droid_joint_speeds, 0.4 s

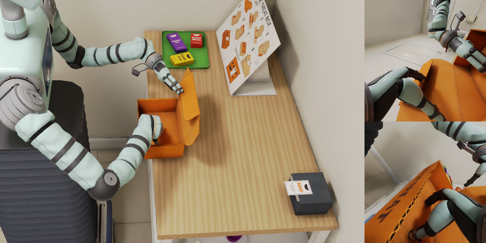R joints 46 39 -63 100 72 -54 -12, 425 -37 874, 25 -1 -97, 8 100 0, 66, tips 12 0 104, 14 79 104, 3 79 105. L joints 16 16 -10 109 78 -57 -47, 492 78 1008, 61 -37 -70, -19 79 -59, 81, tips 12 10 103, 18 -87 104, 5 -91 105. Torso joints 330. Base. Camera 330 -1157 2190, 11 67 -73, 99 -9 6

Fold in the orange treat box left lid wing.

[0.00, 0.00, 0.00, 0.00, 0.00, 0.00, 0.00, 0.19, 0.000, 0.000, 0.000, 0.000, 0.000, 0.000, 0.000, 0.000, 0.000, -0.14, -0.03, 0.01, 0.24, -0.08, -0.08, 0.12, 0.00, 0.000, 0.000, 0.000, 0.000, 0.000, 0.000, 0.000, 0.003, 0.002, 0.001, 0.000, 0.000, 0.000]
